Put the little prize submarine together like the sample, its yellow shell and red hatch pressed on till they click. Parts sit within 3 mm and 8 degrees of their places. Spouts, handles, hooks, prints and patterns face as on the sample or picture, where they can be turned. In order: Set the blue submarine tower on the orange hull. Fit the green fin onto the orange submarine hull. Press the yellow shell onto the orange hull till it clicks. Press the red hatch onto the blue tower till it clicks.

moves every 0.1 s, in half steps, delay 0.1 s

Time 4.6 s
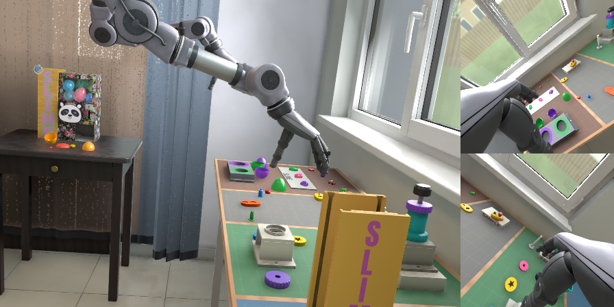C514 R547567506500600500600500508096t515488623i526605624m505606625r484606622l460602603e447491496 L499535634500600500400500493096t515512623i526395624m505394625r484394622l460398603e394495624

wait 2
Lr501511501l500502501
Lr504542494l505524507
Lr505562467l511553495
Lr503549448l512559467
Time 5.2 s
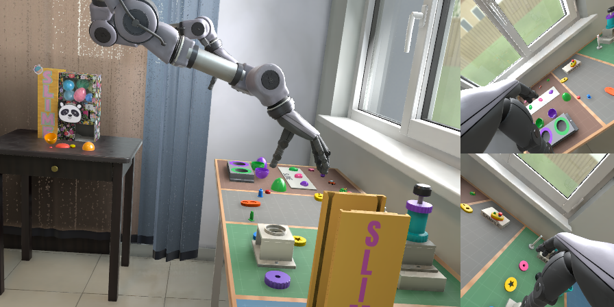C514 R547567506500600500600500508096t515488623i526605624m505606625r484606622l460602603e447491496 L499535634500600500400500493096t515512623i526395624m505394625r487425619l464415609e394495624

Lr501520459l507536454
Lr500503481l501509467
Lr500501493l499498486
Lr500500495l500499494
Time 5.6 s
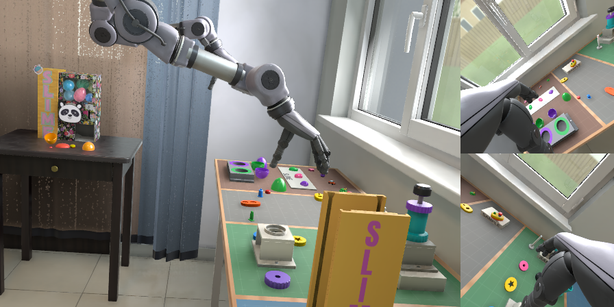C514 R547567506500600500600500508096t515488623i526605624m505606625r484606622l460602603e447491496 L499535634500600500400500493096t515512623i526395624m505394625r489460571l473463564e394495624

B500501498
B499504493
Lr500500499 B497507487
B495511480
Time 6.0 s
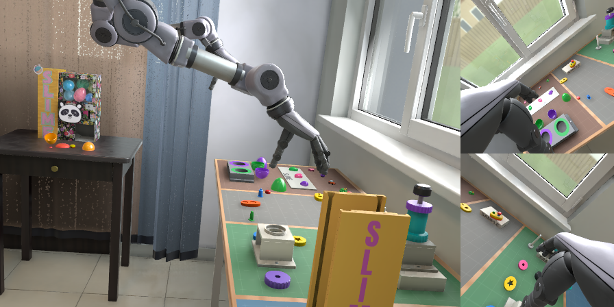C514 R546567504500600500600500506096t515488623i526605624m505606625r484606622l460602603e447491496 L500535634500600500400500494096t515512623i526395624m505394625r489460567l473462560e395495624

B494515473
B494519466
B493523460
B491526454
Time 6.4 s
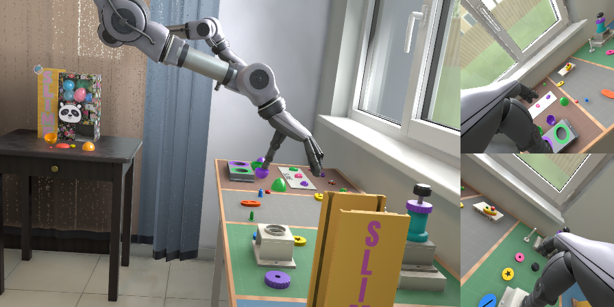C514 R541567498500600500600500497096t515488623i526605624m505606625r484606622l460602603e442491498 L506535631500600500400500503096t515512623i526395624m505394625r489460566l473462560e400495630

B490529448
B490532444
B489536438
B488538434
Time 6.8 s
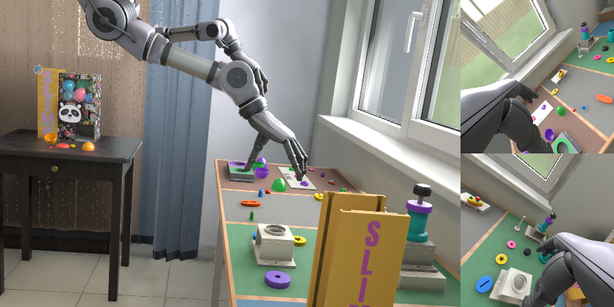C514 R529567487500600500598500481096t515488623i526605624m505606625r484606622l460602603e432491503 L516535624500600500402500519096t515512623i526395624m505394625r489460566l473462560e411495640

B488539431
B488541427
B487544423
B487544422
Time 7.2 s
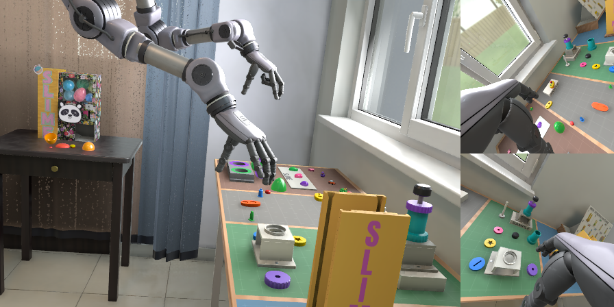C514 R511567476500600500592500461096t515488623i526605624m505606625r484606622l460602603e420491512 L528535613500600500408500540096t515512623i526395624m505394625r489460566l473462560e428496650

B486547418
B486547417
B486548415
B486548415
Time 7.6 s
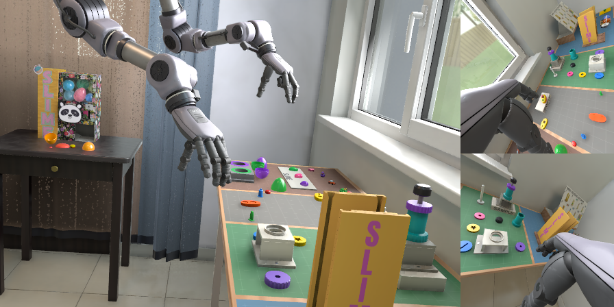C514 R488567469500600500579500439096t515488623i526605624m505606625r484606622l460602603e409491526 L538535597500600500421500561096t515512623i526395624m505394625r489460566l473462560e450496658

B486547417
B486548416
B486547418
B487545420
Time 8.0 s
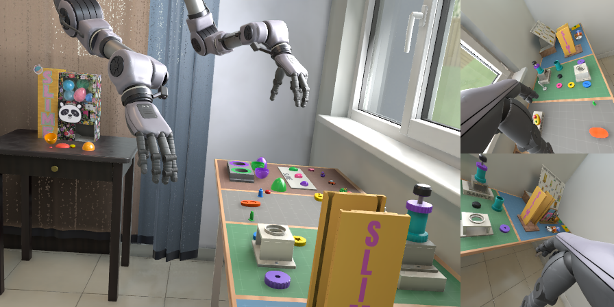C514 R464567467500600500561500421096t515488623i526605624m505606625r484606622l460602603e401491542 L545535578500600500439500579096t515512623i526395624m505394625r489460566l473462560e475496659

B487543423
B487543425
B487541429
B488539432
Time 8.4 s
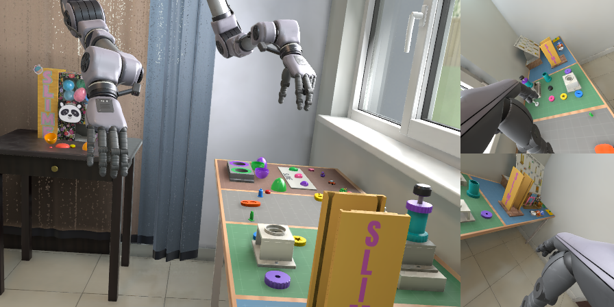C514 R442567471500600500541500409096t515488623i526605624m505606625r484606622l460602603e398491559 L546535560500600500459500591096t515512623i526395624m505394625r489460566l473462560e498496655

B489536436
B490532442
B490530447
B491527451
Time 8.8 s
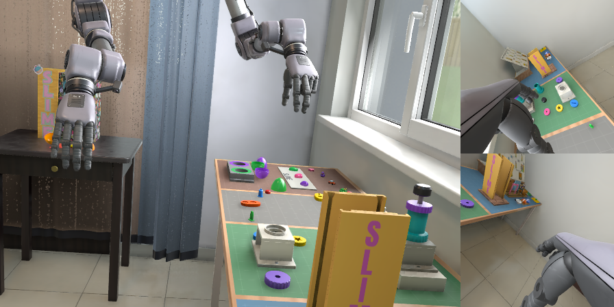C514 R425567477500600500523500403096t515488623i526605624m505606625r484606622l460602603e399491573 L544535546500600500477500597096t515512623i526395624m505394625r489460566l473462560e515495648

B492524456
B493521463
B494517470
B495513477
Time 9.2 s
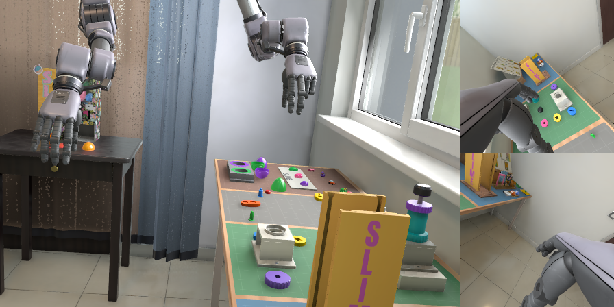C514 R414567484500600500511500401096t515488623i526605624m505606625r484606622l460602603e401491582 L541535537500600500489500599096t515512623i526395624m505394625r489460566l473462560e526495641

B497509483
B498506490
hold
hold
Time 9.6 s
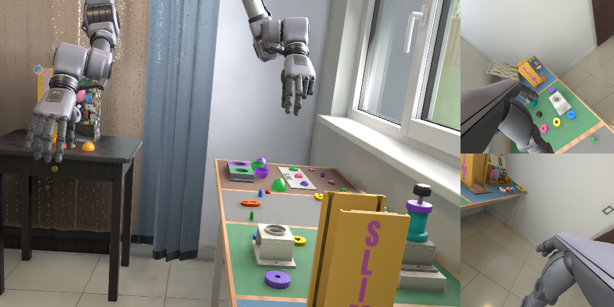C514 R411567486500600500506500400096t515488623i526605624m505606625r484606622l460602603e402491586 L540535533500600500494500600096t515512623i526395624m505394625r489460566l473462560e530495638

hold
hold
hold
hold
R500506500e500506500 L500506500e500506500
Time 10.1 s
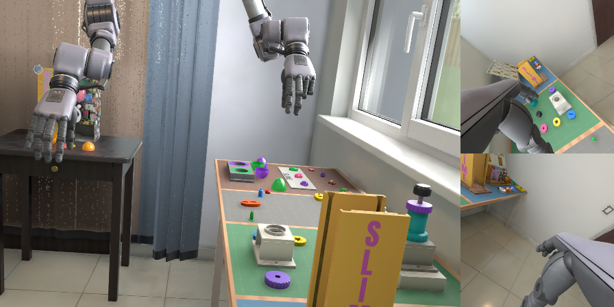C514 R411567486500600500507500400096t515488623i526605624m505606625r484606622l460602603e402491586 L540535533500600500494500600096t515512623i526395624m505394625r489460566l473462560e531495638

R500518500e500518500 L500518500e500518500
R500530500e500530500 L500530500e500530500
R500538500e500538500 L500538500e500538500
R500546500e499540498 L500546500e498544501
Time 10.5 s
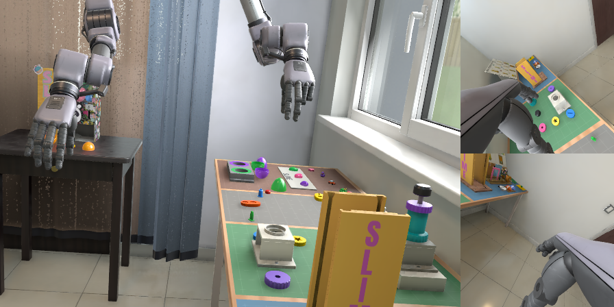C514 R411572486500600500507500400096t515488623i526605624m505606625r484606622l460602603e402495586 L540540533500600500494500600096t515512623i526395624m505394625r489460566l473462560e530499638

R500552500e498540494 L500552500e496546500
R500548500e499540496 L500548500e497544499
R500542500e500542500 L500540500e500542500
R500540500e501542502 L500538500e500540500
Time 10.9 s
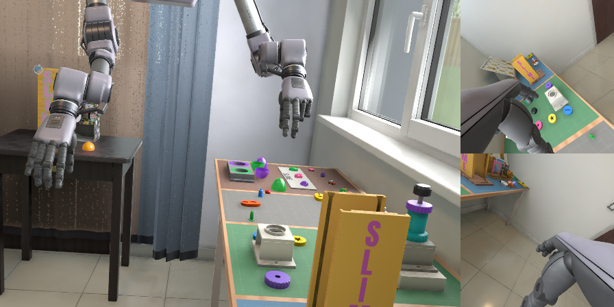C514 R411582486500600500507500400096t515488623i526605624m505606625r484606622l460602603e402504585 L540550533500600500494500600096t515512623i526395624m505394625r489460566l473462560e530508638

R500542500e500542500 L500542500e500542500
R500542500e500542500 L498542501e498542501
R500542500e500542500 L500542500e498542501
R500540500e500540500 L500542500e500540500
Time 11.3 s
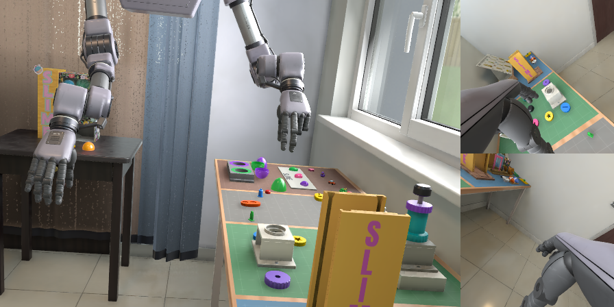C514 R411591486500600500507500400096t515488623i526605624m505606625r484606622l460602603e402513585 L540560533500600500494500600096t515512623i526395624m505394625r489460566l473462560e530518638

R500540500e500542500 L500540500e500540500
R500538500e501542502 L500538500e500540500
R500542500e500540500 L500540500e500540500
R500542500e500542500 L500542500e500542500
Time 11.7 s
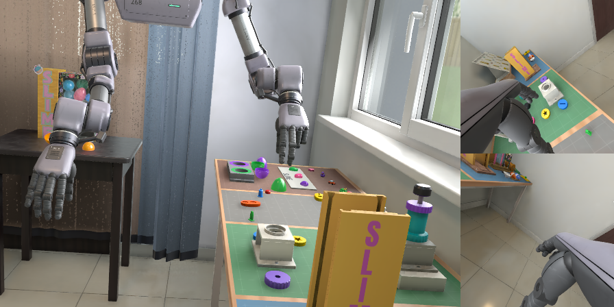C514 R411600486500600500507500400096t515488623i526605624m505606625r484606622l460602603e402522585 L540568533500600500494500600096t515512623i526395624m505394625r489460566l473462560e530526638

R500540500e500542500 L500542500e500542500
R500542500e500542500 L500542500e500542500
R500540500e500540500 L500538500e500540500
R500536500e501542502 L500536500e502540499
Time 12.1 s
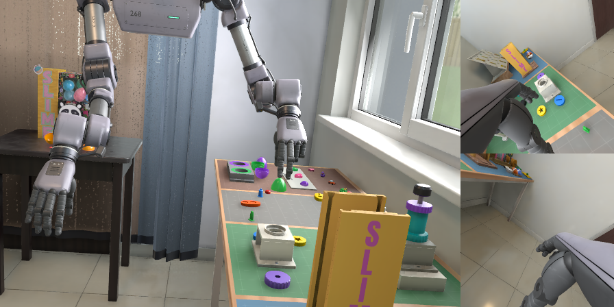C514 R411609486500600500507500400096t515488623i526605624m505606625r484606622l460602603e402531585 L540578533500600500494500600096t515512623i526395624m505394625r489460566l473462560e530536638

R500528500e502544506 L500528500e506538500
R500518500e502532506 L500518500e506528500
R500508500
hold
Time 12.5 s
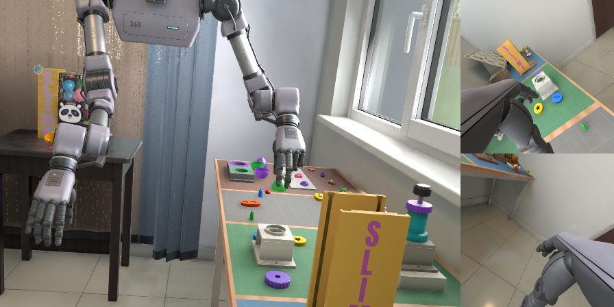C514 R411615486500600500507500400096t515488623i526605624m505606625r484606622l460602603e402539586 L540583534500600500494500600096t515512623i526395624m505394625r489460566l473462560e531543638

hold
hold
L500502500
L500504504500502500500t500498501i500502501m500502500
L498508522500508500500t500495501i499505501m500506500
